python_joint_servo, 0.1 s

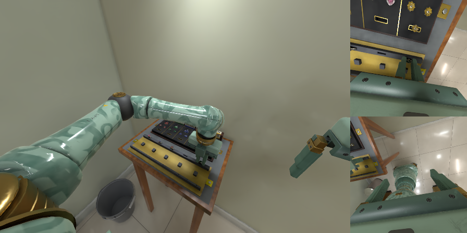R joints 126 39 -89 113 -106 121 -145, 418 -145 214, 0 0 -100, 0 -100 0, 110. L joints 98 32 -93 104 120 -105 105, 483 118 19, 0 0 -100, -1 -100 0, 14. Torso joints 263. Base. Head 32 34. Camera 173 48 434, 70 45 -55, 54 -84 0
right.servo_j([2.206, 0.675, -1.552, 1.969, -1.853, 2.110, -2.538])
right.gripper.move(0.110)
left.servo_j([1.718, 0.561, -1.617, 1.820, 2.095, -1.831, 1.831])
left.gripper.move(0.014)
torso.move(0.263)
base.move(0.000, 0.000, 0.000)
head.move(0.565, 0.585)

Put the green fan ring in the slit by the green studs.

left.servo_j([1.740, 0.563, -1.616, 1.823, 2.121, -1.842, 1.836])
left.gripper.move(0.000)
